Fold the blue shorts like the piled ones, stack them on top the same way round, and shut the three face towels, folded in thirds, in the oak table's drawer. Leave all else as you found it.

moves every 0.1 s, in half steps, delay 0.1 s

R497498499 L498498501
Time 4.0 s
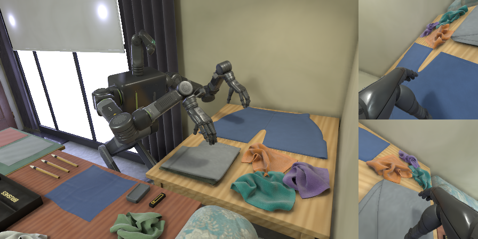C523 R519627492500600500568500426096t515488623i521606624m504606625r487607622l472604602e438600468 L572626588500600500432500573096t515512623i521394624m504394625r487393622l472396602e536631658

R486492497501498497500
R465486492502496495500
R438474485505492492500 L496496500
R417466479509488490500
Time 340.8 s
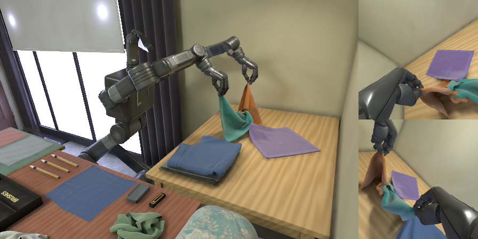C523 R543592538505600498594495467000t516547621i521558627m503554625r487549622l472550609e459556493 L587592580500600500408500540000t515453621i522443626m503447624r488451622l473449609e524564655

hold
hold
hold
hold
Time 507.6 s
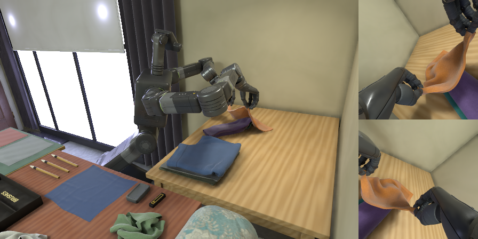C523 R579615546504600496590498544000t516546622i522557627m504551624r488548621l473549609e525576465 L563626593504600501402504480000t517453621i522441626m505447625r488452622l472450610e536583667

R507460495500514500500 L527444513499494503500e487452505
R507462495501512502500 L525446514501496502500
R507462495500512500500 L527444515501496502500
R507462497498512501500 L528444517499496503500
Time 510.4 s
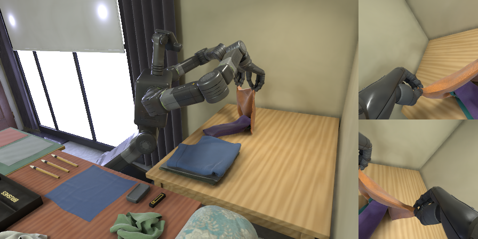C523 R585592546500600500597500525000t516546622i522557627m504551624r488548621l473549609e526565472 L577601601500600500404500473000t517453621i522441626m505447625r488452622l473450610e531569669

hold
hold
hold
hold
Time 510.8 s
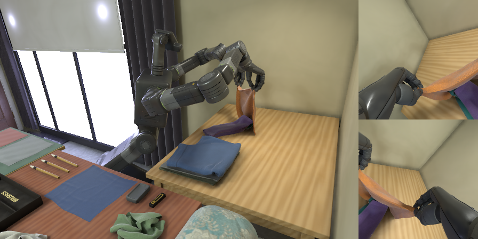C523 R585592546500600500597500525000t516546622i522557627m504551624r488548621l473549609e526565472 L577601601500600500404500473000t517453621i522441626m505447625r488452622l473450610e531569669

hold
hold
hold
hold
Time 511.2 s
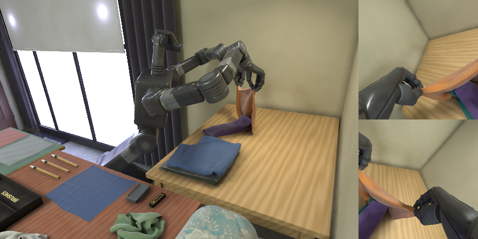C523 R585592546500600500597500525000t516546622i522557627m504551624r488548621l473549609e526565472 L577601601500600500404500473000t517453621i522441626m505447625r488452622l473450610e531569669

hold
hold
hold
hold
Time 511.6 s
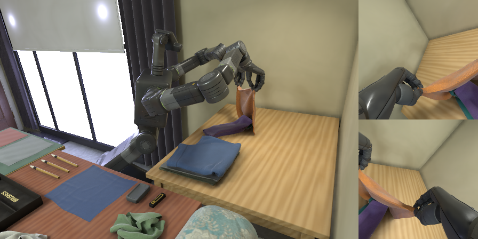C523 R585592546500600500597500525000t516546622i522557627m504551624r488548621l473549609e526565472 L577601601500600500404500473000t517453621i522441626m505447625r488452622l473450610e531569669

hold
hold
hold
R509500501 L510498503
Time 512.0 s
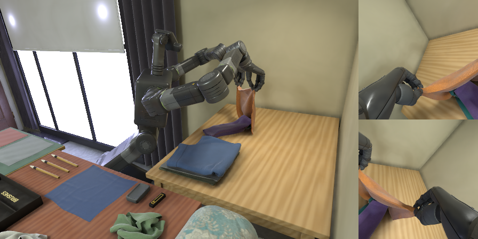C523 R585592546500600500597500525000t516546622i522557627m504551624r488548621l473549609e526565472 L577601601500600500404500473000t517453621i522441626m505447625r488452622l473450610e531569669

R521504505500502500500 L520498507
R535510508 L532498511
R544516509500504500500 L539498513
R549520509501504497500 L541500512e502498495
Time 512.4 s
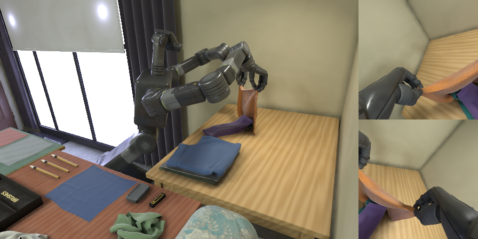C523 R590593547500600500597500524000t516546622i522557627m504551624r488548621l473549609e528565474 L581601602500600500404500473000t517453621i522441626m505447625r488452622l473450610e532570669

R547524510t502518492i498483493m501495498 L539502511501500497500e502498495
R542526509500502496500t503522489i498480492m501494497 L536502510
R540530508t503525486i498478490m501492496e514508520 L536506510
R540532508501502497500t504529483i497476489m501491496e514512518 L536510510499500498500
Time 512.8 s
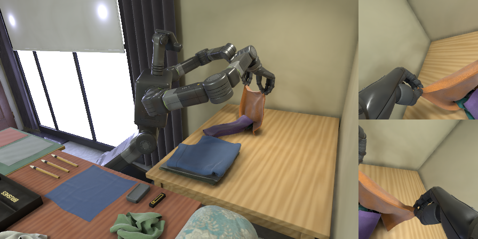C523 R599598549501600500597499522000t516546622i522557627m504552624r488548621l473549609e532568478 L589602604501600500404501474000t517453621i522441626m505447625r488452622l473450610e532570668

R540532508501502497500t503523488i497479491m500493496 L536514510
R538534509t502521489i498480492m500493497 L533520508501500497500
R538536509i494482492 L533528508501500497500
R538536509501502497500t498514494i491487495m500497499 L531532509
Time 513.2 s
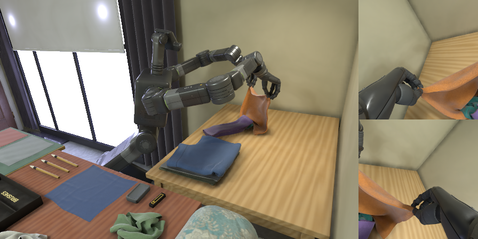C523 R608606550502600500598498521000t518546622i526556627m504549624r488548621l473549609e535571483 L597607606502600501404502474000t517453621i522441626m505447625r488452622l473450610e533573667

R536538510t499514494 L531536509
R536538510i497485494 L531538507
R536538510 L533538507501500497500
R537536507499502498500i497484494r500499500 L533538508
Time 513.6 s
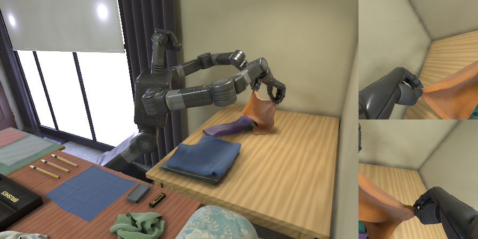C523 R616614552503600501598497520000t517547622i523558627m504550624r488548621l473549609e538576487 L604614608503600501404503474000t517453621i522441626m505447625r488452622l473450610e535577667

R535536508 L533536508
R536536510501502497500 L533534508
R536538510 L533534508499500498500
R538536509 L536536510
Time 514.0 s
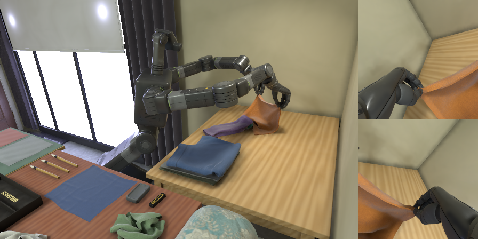C523 R623622554503600501598497519000t517547622i521558627m504549624r488547621l473549609e541580493 L611622609503600501404503474000t517453621i522441626m505447625r488452622l473450610e536581665

R538536509501502497500 L536536510
R536536510 L533536508501498497500
R533536508499502496500 L533534508
R528530506 L528530506
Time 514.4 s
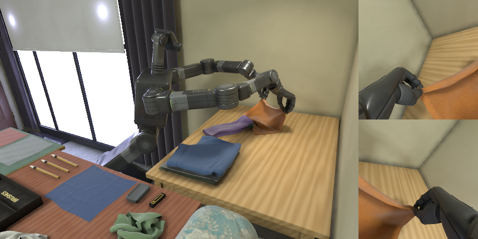C523 R631629556504600501598496518000t517547622i521558627m504550624r488547621l473549609e543584500 L618629611504600501404504473000t517453621i522441626m505447625r488452622l473450610e538586663

R521522505 L522522507
R512510504 L510512503
R503502501 L503502501501500497500
R497498499502500499500
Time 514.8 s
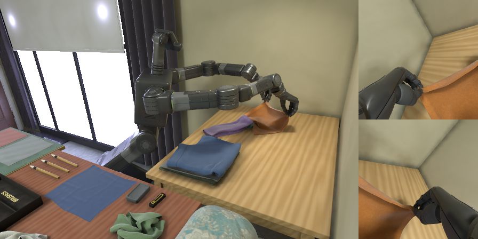C523 R634632557505600500598495518000t517547622i521558627m504550624r488547621l473549609e544586503 L621633612504600501404505473000t517453621i522441626m505447625r488452622l473450610e539588662

hold
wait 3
R497496499
L499496498
hold
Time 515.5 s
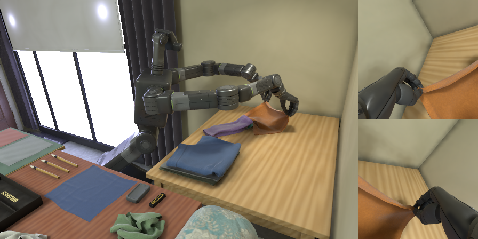C523 R634632557505600501598495518000t517547622i521558627m504550624r488547621l473549609e544587503 L622632612505600502404506473000t517453621i522441626m505447625r488452622l473450610e539588662

hold
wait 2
R497504499 L495504498e502498499
R497510499500498500500 L493512498
R497518499500496500500 L489520498500498500500
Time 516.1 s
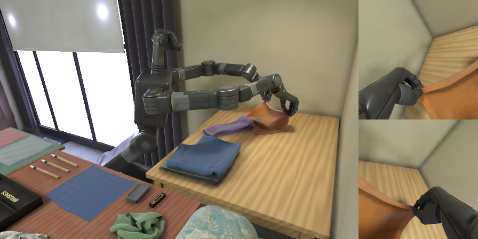C523 R634633557505600501598495518000t517547622i521558627m504550624r488547621l473549609e545588503 L621633612505600502404506473000t517453621i522441626m505447625r488452622l473450610e539587662

R495518498500494500500 L486522497
R493520498 L481524496499498503500
R492518497499496503500 L481520496499498503500
R488516496499496503500 L479516495499498503500
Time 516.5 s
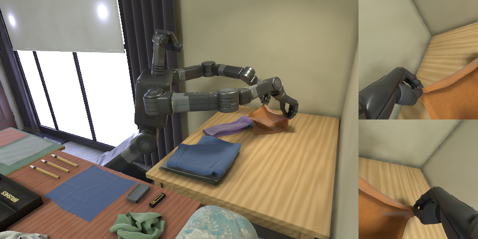C523 R634637556505600501598495521000t517547622i521558627m504549624r488547621l473549609e544589502 L619637611505600501404505472000t517453621i522441626m505447625r488452622l473450610e539589663

R483514496500496504500 L476514492500498504500
R478514493500496504500 L471512492498498505500
R474510495500496504500 L469510491498498505500
R476508494500498504500 L470506495
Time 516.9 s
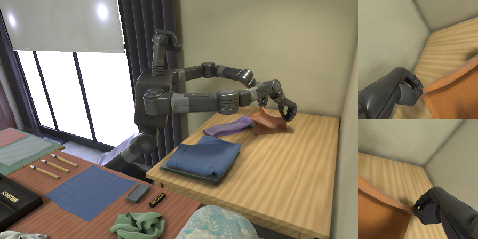C523 R631640556502600501597498524000t517547622i521558627m504549624r488547621l473549609e544590500 L615640610502600501404502471000t517453621i522441626m505447625r488452622l473450610e538591664

R481504495499498503500 L477502496500498504500
R489502498 L486498497
R493500498
L497498499
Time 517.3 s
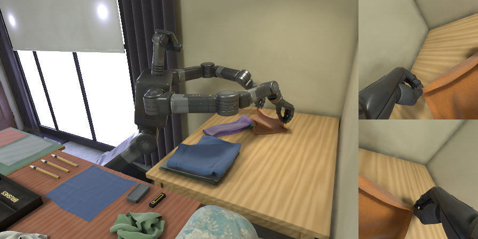C523 R628642555500600500597500525000t517547622i521558627m504549624r488547621l473549609e544591497 L611642609500600500405500470000t517453621i522441626m505447625r488452622l473450610e538591665

hold
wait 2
R503494501 L504496500501500497500
R507492502500502496500 L514494503502500495500e502494493
R515488505502502493500 L526494507502500493500
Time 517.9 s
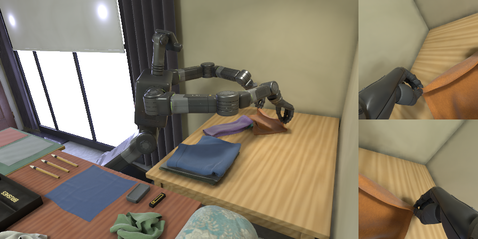C523 R628642555500600500597500525000t517547622i521558627m504549624r488547621l473549609e544591497 L611642610500600500405500470000t517453621i522441626m505447625r488452622l473450610e538591665

R519490504503502490500 L531494509503500490500
R521492505503500490500 L534496510503500490500
R521494505503502490500 L535496508503500490500
R522494507503502490500 L535496508503500490500
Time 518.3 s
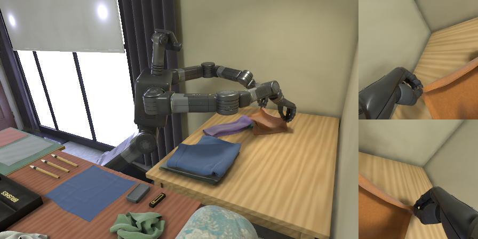C523 R632640556506600501597494524000t517547622i521558627m504549624r488547621l473549609e544591500 L618641612506600502405506470000t517453621i522441626m505447625r488452622l473450610e538591663

R522496507503502490500 L533498508503500490500
R519498505503502490500 L534500510503500490500
R519500505501502491500 L534504510503500492500
R521504505501504491500 L535508508503500492500
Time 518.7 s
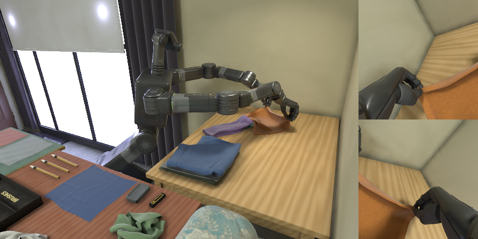C523 R637640557511599503597488523000t517547622i521558627m504549624r488547621l473549609e544592502 L624641613511599503405511470000t517453621i522441626m505447625r488452622l473450610e539592661

R522506507501502491500 L533510507503500490500
R522510507503502492500 L533512508503500490500e508508482
R522510507503502492500 L531514507503500490500
R517510506502504493500 L528512506
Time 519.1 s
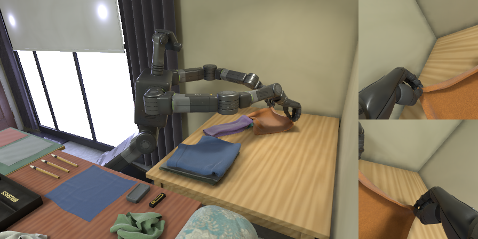C523 R642642559517598504596482521000t517547622i521558627m504549624r488547621l473549609e545594507 L632644615517598505406517471000t517453621i522441626m505447625r488452622l473450610e541594657

R512508504502502493500 L521510505502498495500
R506504500
L502500499501500497500
L497496499
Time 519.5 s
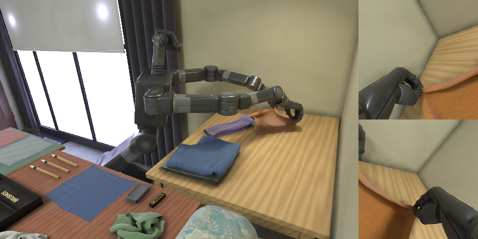C523 R645644560520598504596479520000t517547622i521558627m504549624r488547621l473549609e545595509 L636646616519598506407520470000t517453621i522441626m505447625r488452622l473450610e542595655

hold
hold
hold
R496492500499500503500 L496490500498500501500
R496486500 L492482497499500503500
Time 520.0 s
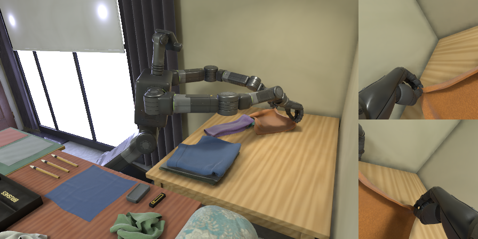C523 R645643560521598504596479520000t517547622i521558627m504549624r488547621l473549609e545595509 L636646616520598506407521471000t517453621i522441626m505447625r488452622l473450610e541595656

R496480500498498505500 L486472497498500505500
R493478498498496507500 L481470495498500507500
R490478497499496509500 L479470495498500507500
R490480497498496507500 L476474494498500507500
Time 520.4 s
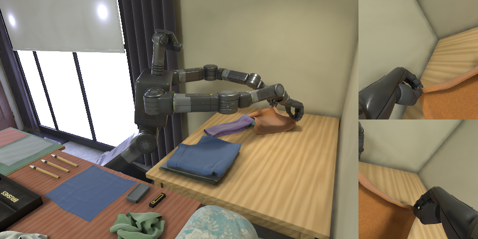C523 R644640560516599504596483522000t517547622i521558627m504549624r488547621l473549609e546593511 L634642615516599505406517471000t517453621i522441626m505447625r488452622l473450610e541593657

R488484496498496507500 L474480493498500507500
R485488495500496504500 L472484494498500505500
R481490495500496504500 L469488491500500504500
R476492494499496503500 L464488490499500503500e494488513
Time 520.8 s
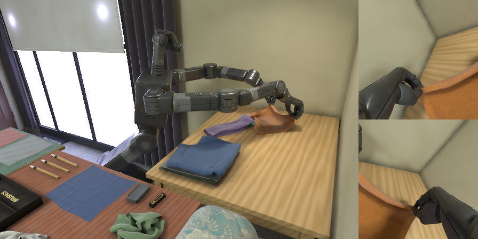C523 R642638559512599503596487524000t517547622i521558627m504549624r488547621l473549609e545592509 L629638614512599504405513470000t517453621i522441626m505447625r488452622l473450610e540591659

R474492493499496503500 L464492490499500503500
R474496493 L465494492499500503500
R476500492500498500500 L466500490
R474506493 L467504492500500500500
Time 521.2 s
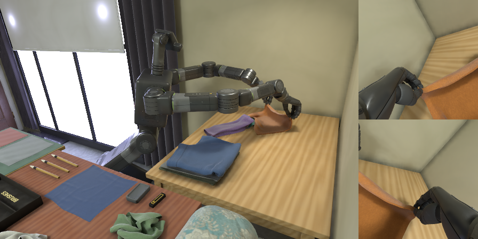C523 R639637558511599503596489526000t517547622i521558627m504549624r488547621l473549609e545591505 L623637613511599503405511470000t517453621i522441626m505447625r488452622l473450610e539589662

R471510492502498499500 L467510492501498497500
R469514491501498497500 L467514492
R471518492501498497500 L468516489501500497500
R471518492501498497500 L469518491501500497500
